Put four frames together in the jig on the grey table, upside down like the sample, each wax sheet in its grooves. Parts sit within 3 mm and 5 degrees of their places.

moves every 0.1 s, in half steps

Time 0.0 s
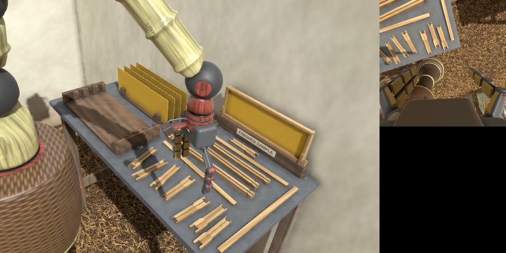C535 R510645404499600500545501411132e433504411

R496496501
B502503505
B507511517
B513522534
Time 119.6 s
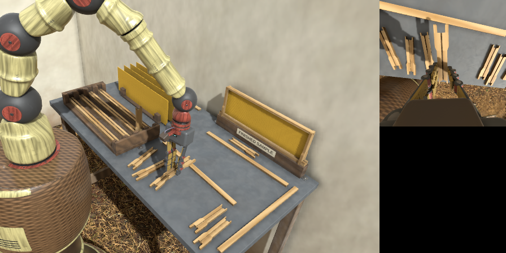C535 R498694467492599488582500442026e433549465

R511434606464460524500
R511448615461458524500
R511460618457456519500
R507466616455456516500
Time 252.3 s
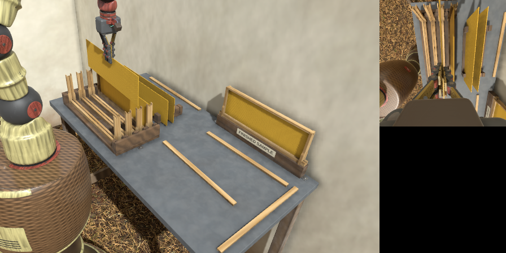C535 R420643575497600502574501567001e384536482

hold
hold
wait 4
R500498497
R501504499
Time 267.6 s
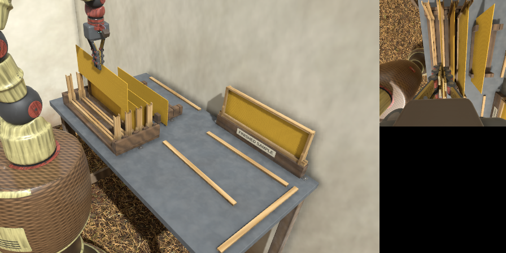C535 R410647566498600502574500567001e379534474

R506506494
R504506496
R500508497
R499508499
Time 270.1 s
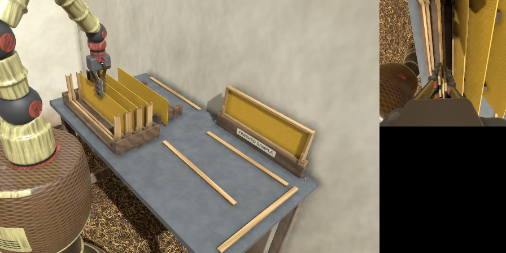C535 R410682566500600499574501567001e385542492

hold
hold
hold
R500498497500500500514
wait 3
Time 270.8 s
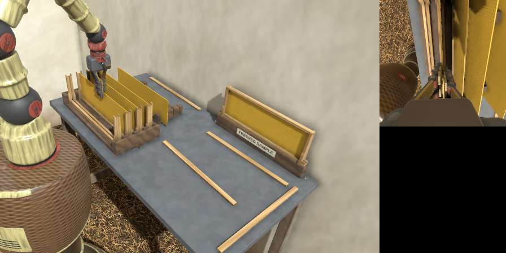C535 R410682566500600499574501567005e385543492

hold
Re499508496
hold
hold
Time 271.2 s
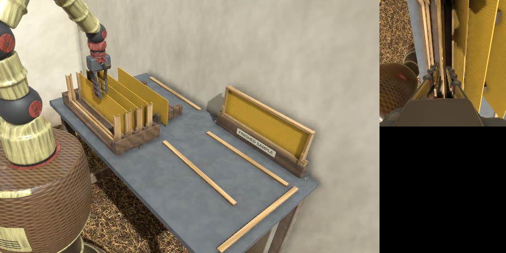C535 R410682566500600499574501567020e385543492

hold
hold
R501474499
R504450499
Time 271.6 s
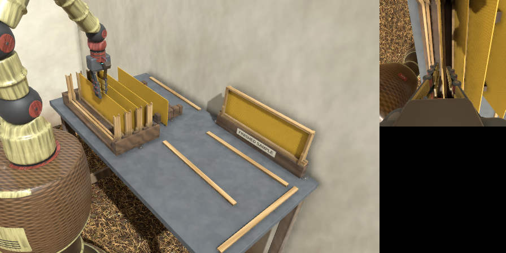C535 R410681566500600499574501567020e385543491

R518430513
R538428530500500500503
R563442556500500500503
R581462572500500500503
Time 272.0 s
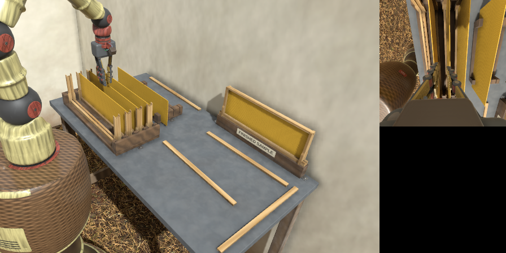C535 R417667573500600499574501567020e386540491

R591474579500500500503
R591478579500500500503
R589482578
R587488575
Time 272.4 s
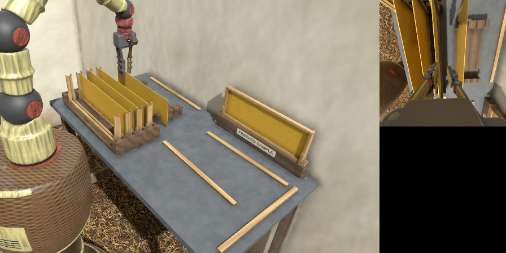C535 R436663591499600498574502567023e396546506

R578504566
R564520555
R536534532
R513536510
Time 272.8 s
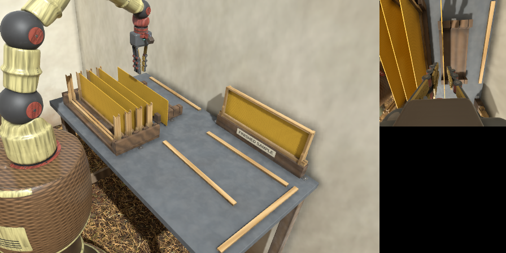C535 R450667603499600498574502567023e405555518

R497522497
hold
hold
hold
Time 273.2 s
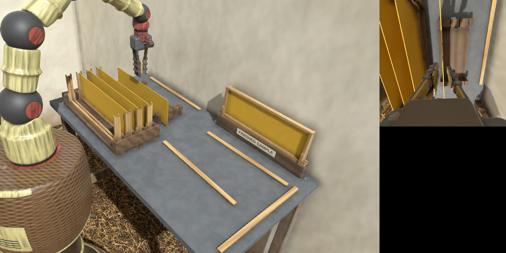C535 R450670603499600499574501567023e405555519

hold
hold
hold
R497496497
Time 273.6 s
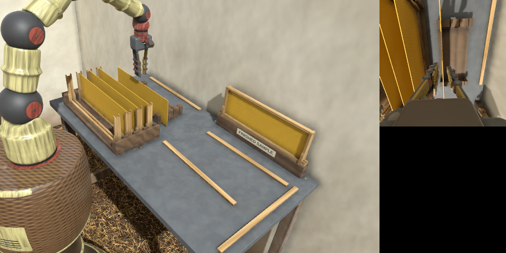C535 R450670603499600499574501567023e405555519

hold
hold
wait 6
R499520499
R499546499
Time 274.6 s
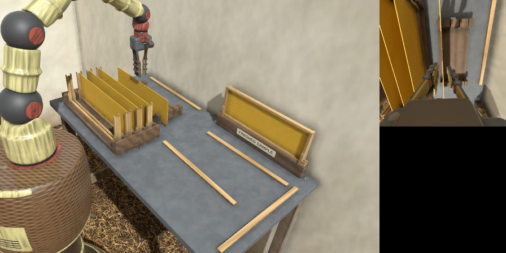C535 R450671603500600499574501567023e406556519

R497564497
R499562499
R499548499
R499532496
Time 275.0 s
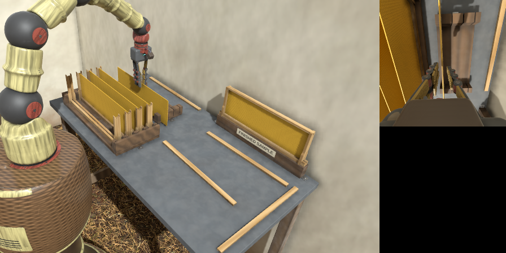C535 R450685603499600499574501567023e408561523

R499514496
R497504497
hold
hold
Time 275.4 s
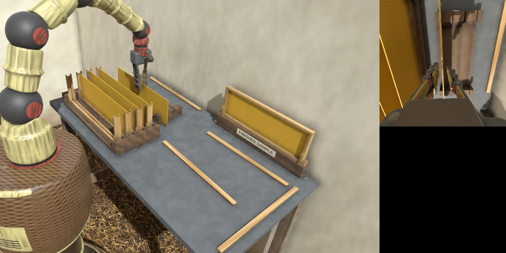C535 R450688603499600499574501567023e408562524

hold
R499496499501500499477
hold
R500496497500500500500
hold
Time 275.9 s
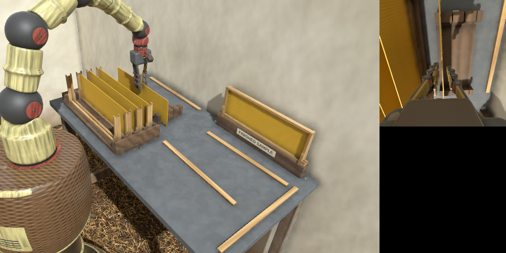C535 R450687603500600499574500567019e408562524

R499496499
hold
hold
hold
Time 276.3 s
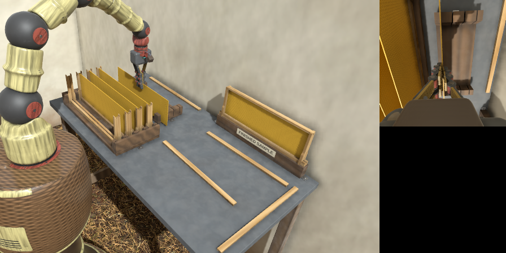C535 R450688603500600499574501567002e408562524

hold
hold
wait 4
R497494497
hold
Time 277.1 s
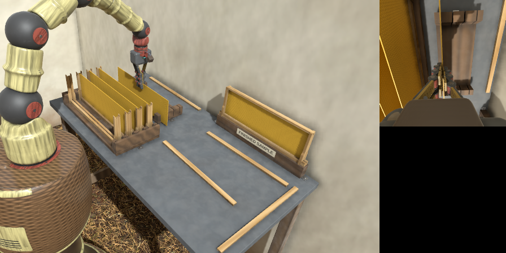C535 R450687603500600499574501567001e408562524

hold
hold
R500472497
R500444497
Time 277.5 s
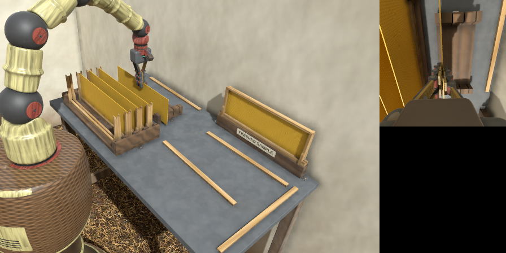C535 R450684603500600500574500567002e408561523

R497410497
R496392496
R492378491
R486378486
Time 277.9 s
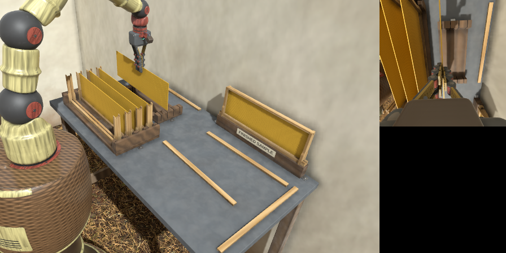C535 R449661602500600500574500567001e404553516

R475378477
R461384466
R446398450501500501500
R430416437
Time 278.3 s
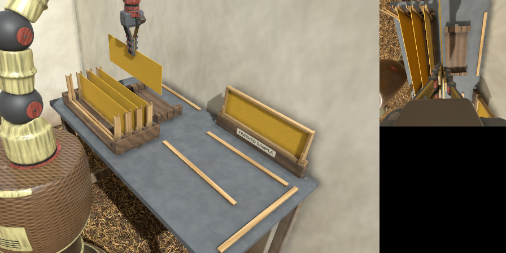C535 R440639594500600501574499567001e396542504

R418442424500500503500
R411466417
R409484415
R408494414500500503500
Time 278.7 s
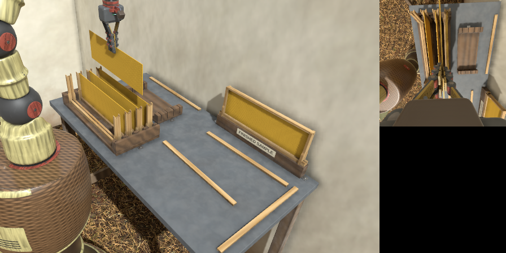C535 R421632577500600502574499567001e384534484

R406500412
R411506414
R420518421499500504500
R434532435
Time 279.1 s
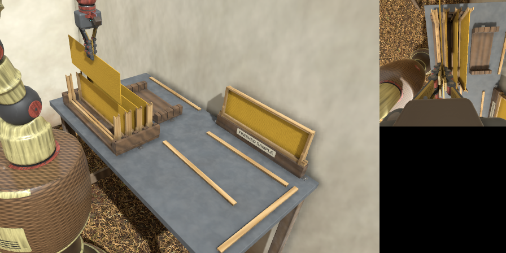C535 R403635560498600503574499567001e376532464

R461540463
R487542487
R500526497
hold
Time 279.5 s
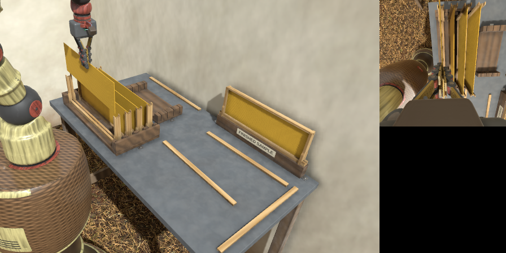C535 R400642557497600502574501567001e375533463

hold
hold
hold
R501498499
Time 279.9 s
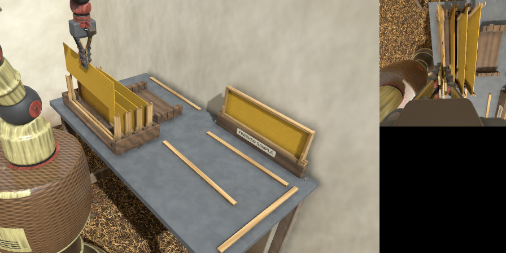C535 R400642557497600502574501567001e375533462

R503500500
R506500500
hold
hold
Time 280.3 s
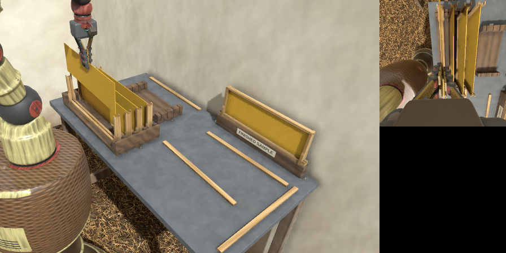C535 R400643557497600502574501567001e375533462

hold
hold
hold
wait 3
R501500496
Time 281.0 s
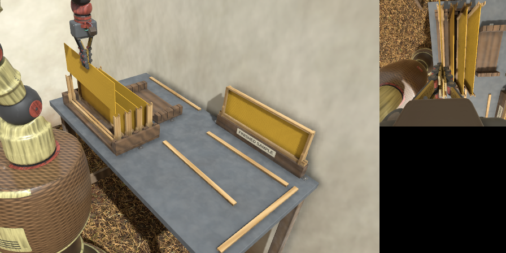C535 R400643557497600502574501567001e375533462

R501504496
R501506499
R501508499
R503508497
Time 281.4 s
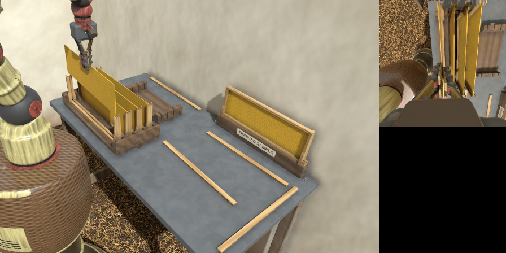C535 R400645557497600502574501567001e375533463

R503508494
R503506494
R503506494
R503506494
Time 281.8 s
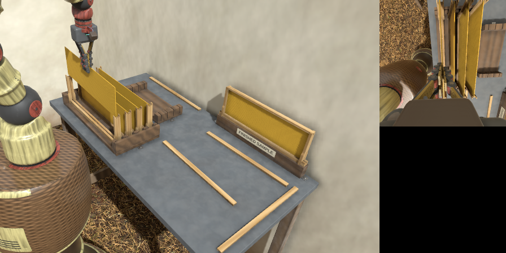C535 R401647556497600502574501567001e375533464

R506508494
R504508496
R501508499
R499508499
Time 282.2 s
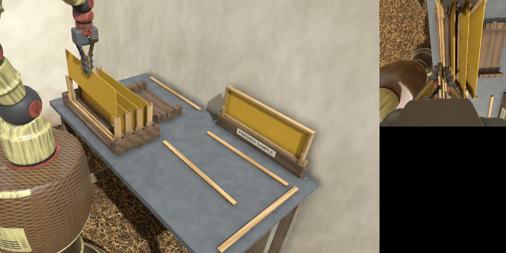C535 R401650556497600502574501567001e376533465

R499508499
R499506499
R500502497
hold
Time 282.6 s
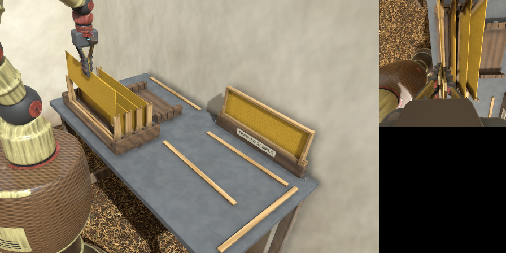C535 R401651556497600502574501567001e376534465

hold
Re499510496
hold
R501502499
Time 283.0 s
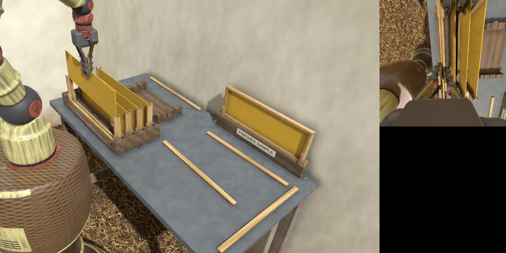C535 R401651556497600502574501567001e376534465

R499516501499500499500
R497526503497500497500
R497528503497500497500
R499532501497500497500
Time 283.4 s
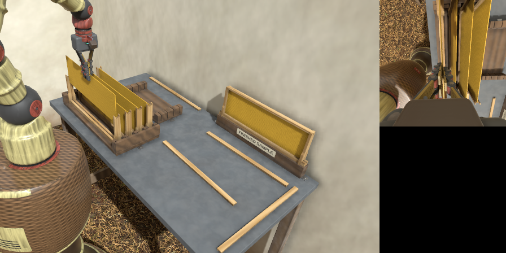C535 R400657557499600500574501567001e377535469

R500542497
R501552496
R501558496
R500560497
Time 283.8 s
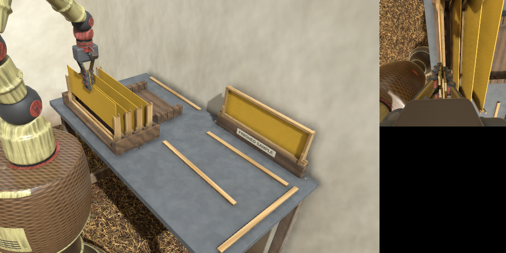C535 R400670557500600499574501567001e378537475

R501558499
R501546499
R501530499
R500520497
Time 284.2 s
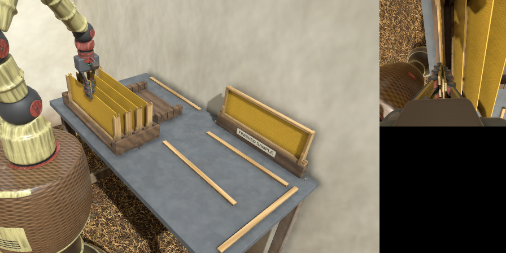C535 R400680557500600499574501567001e380540481

R501516496
R500512497
hold
hold
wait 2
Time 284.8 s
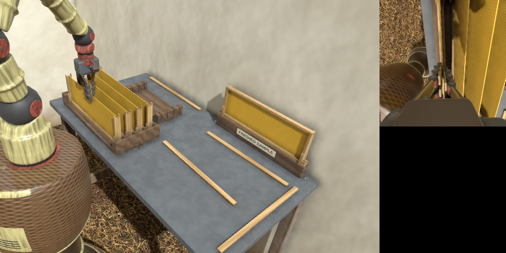C535 R400682557500600499574501567001e380541483

hold
R501496496
hold
hold
hold
R501496499500500500514
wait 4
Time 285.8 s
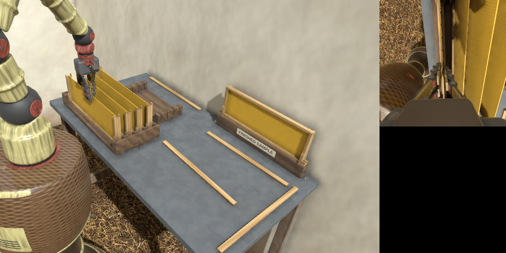C535 R400682557500600499574501567011e380541483

hold
hold
hold
hold
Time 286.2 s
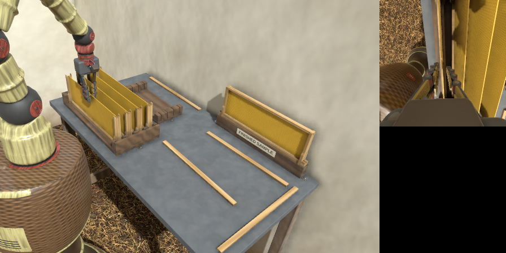C535 R400682557500600499574501567020e380541483

hold
R501472496
R504444496
R521420488501504501500e491486450
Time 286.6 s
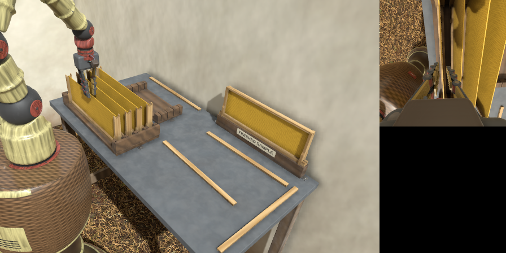C535 R400674557500600500574500567020e379539479

R543416472500508500515e492486446
R576434457500516500500e498488455
R601460443500522500500e503492475
R614486437497524500500e510498490
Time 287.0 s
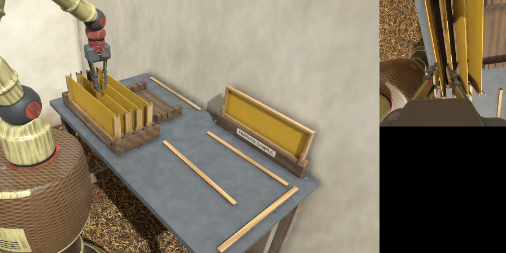C535 R417663547499600501582500557022e378537468

R617498437499524499500e516500502
R615506435499524499500e523504509
R617508434497524497500e528506515
R616512432497524497500e537508517
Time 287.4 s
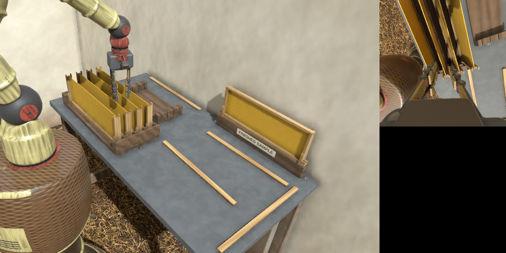C535 R442664534498600500591501542035e382537469

R614512434499524496500e542508518
R614512434499524496500e548508518
R613510432497524497500e555510516
R613512429499526499500e561514514
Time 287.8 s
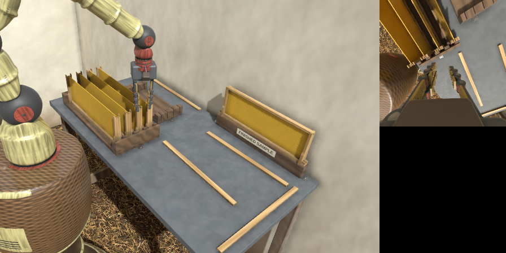C535 R466667520498600500597502525035e392539472

R610512427500526497500e562516509
R607512424499526496500e564516505
R604512421497526497500e568518501
R603514419497526497500e571522498
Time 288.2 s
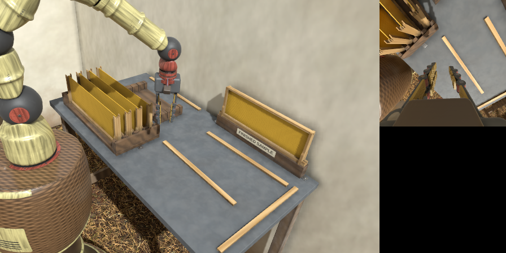C535 R489670505498600501600502506035e406542473

R600514417497528497500e571524493
R597512414497528497500e571526490
R596512412499528499500e571528484
R593514409500528497500e572532480
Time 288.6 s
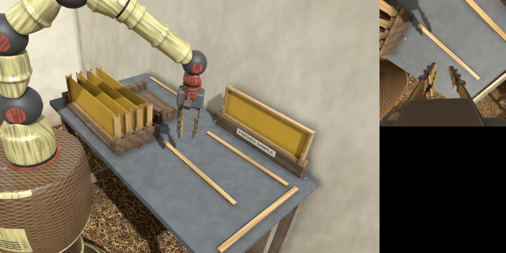C535 R510673487498600501599502485035e421547470

R590514406499530496500e572534477
R589514405497530497500e571538473
R588514404499530499500e574542470
R583516402499530499500e573546463
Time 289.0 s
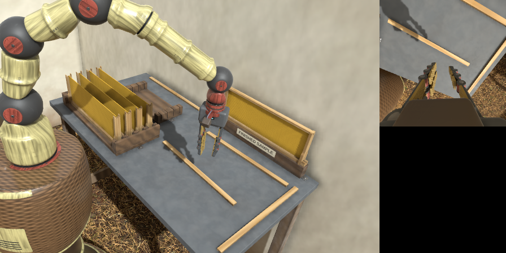C535 R529676467498600501593502464035e436555464

R582514398497530497500e568548459
R578516396497530497500e567552457
R576514395499532499500e569556456
R575514394499532499500e569562453
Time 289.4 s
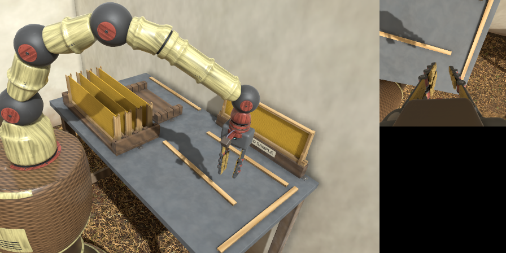C535 R547680445498600501583502444035e450565455

R574516395500530497500e566568450
R569514402500528497500e560572453
R561512410497526497500
R545510431497520497500
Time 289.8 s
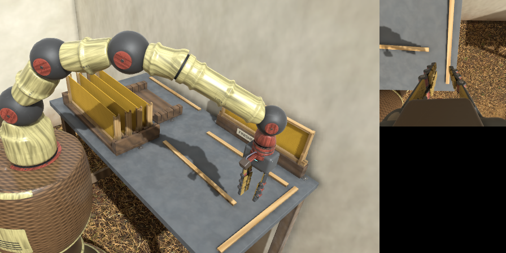C535 R561683426498600501570502429035e462578445

R529506452499514499500
R513500476499508499500
hold
R497498500
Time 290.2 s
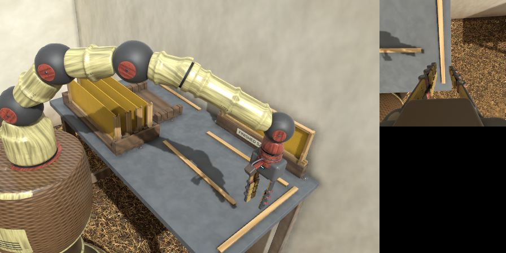C535 R564684421499600500567501425035e466583441

hold
hold
hold
R497498500
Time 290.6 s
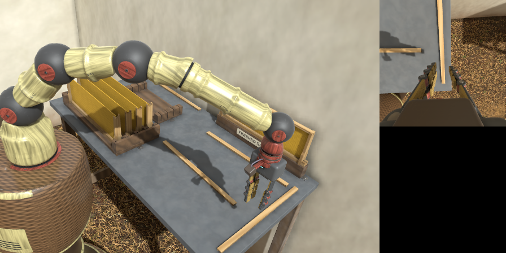C535 R564684421499600500567501425035e466583442

R496496501
hold
R496496501
hold
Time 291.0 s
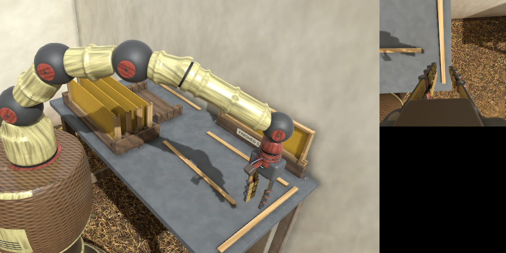C535 R564684422499600500567501425035e465583442

hold
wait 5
R511514511
R527534524
R542560540
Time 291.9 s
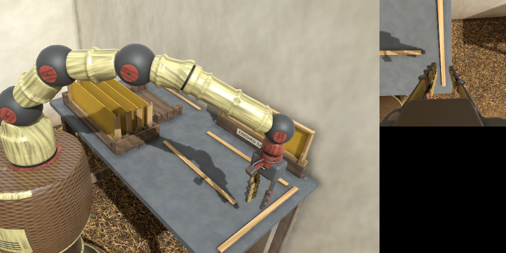C535 R567688424499600500567501425035e468587443

R553570549
R552580550
R545580543
R526574527
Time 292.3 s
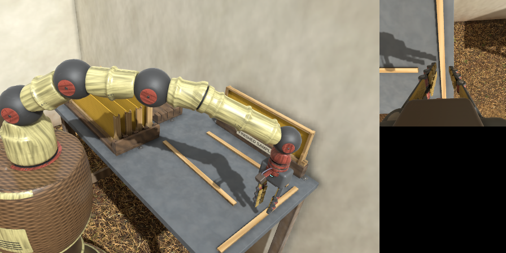C535 R578705434498600500567501425035e478606447

R510564513
R500546503
R496532499
R496514499
